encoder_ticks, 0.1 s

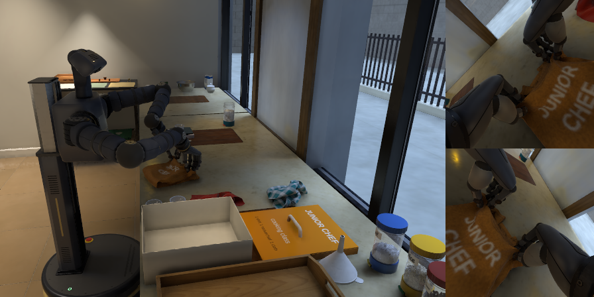R joints 88 50 -94 113 79 -50 13, 505 -107 51, -1 0 -100, 60 80 -1, 1, tips 15 37 125, 20 54 126, 4 53 126, -13 48 122, -28 49 109. L joints 100 21 -107 125 54 -85 110, 441 19 52, 0 0 -100, -100 -2 0, 2, tips 15 -30 124, 20 -48 125, 4 -47 126, -13 -47 122, -27 -49 109. Torso joints 563. Base. Camera 466 -1576 707, 12 93 -35, 99 -13 1
3044,2616,983,3332,2942,1484,2200,1,15,37,125,20,54,126,4,53,126,-13,48,122,-28,49,109,3183,2291,835,3473,2661,1077,3301,2,15,-30,124,20,-48,125,4,-47,126,-13,-47,122,-27,-49,109,563,0,0,2048

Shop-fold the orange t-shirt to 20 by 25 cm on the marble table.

3045,2607,985,3320,2945,1482,2197,0,17,56,119,20,42,122,4,48,124,-13,48,122,-28,49,109,3190,2301,831,3468,2667,1093,3292,0,17,-44,120,20,-39,122,4,-43,123,-13,-47,122,-27,-49,109,564,0,0,2048
